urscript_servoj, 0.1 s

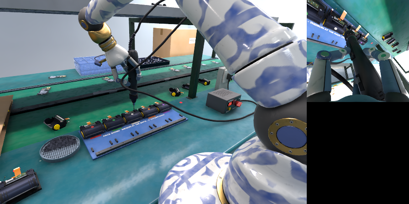R joints -2 44 9 70 -37 82 101, 597 -61 185, -11 -52 -85, 18 -85 50, 33, tips 0 -29 145, 19 12 148, -22 9 148. Torso joints 478. Base. Camera 41 283 399, 69 -57 -44, -63 -78 3
servoj([-0.0309, 0.7713, 0.1584, 1.2241, -0.6380, 1.4228, 1.7609])
rq_move(195)
set_thumb([0.000, -0.029, 0.145])
set_index([0.019, 0.012, 0.148])
set_middle([-0.022, 0.009, 0.148])
set_torso([0.478])
set_base([0.000, 0.000, 0.0000])

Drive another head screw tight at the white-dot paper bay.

servoj([-0.0312, 0.7764, 0.1576, 1.2267, -0.6380, 1.4174, 1.7629])
rq_move(221)
set_thumb([0.000, -0.003, 0.133])
set_index([-0.018, -0.011, 0.118])
set_middle([0.018, -0.010, 0.118])
